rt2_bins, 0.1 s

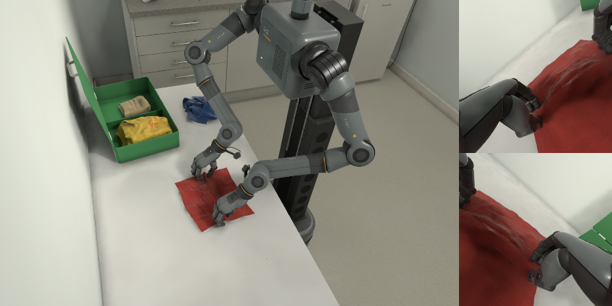R 404 66 15, 2 0 -100, 100 1 2, 16, tips 18 33 121, 25 65 124, 6 67 124, -14 65 121. L 399 277 15, 2 0 -100, -100 -1 -2, 15, tips 18 -35 121, 25 -65 124, 6 -68 124, -14 -66 121. Base. Camera 724 977 1106, -30 -65 -70, -93 38 5

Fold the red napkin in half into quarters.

0 128 128 128 128 128 128 249 128 128 128 128 128 128 128 127 127 128 126 128 128 128 128 128 128 128 246 128 130 128 128 128 128 128 128 128 128 128 128 128 128 128
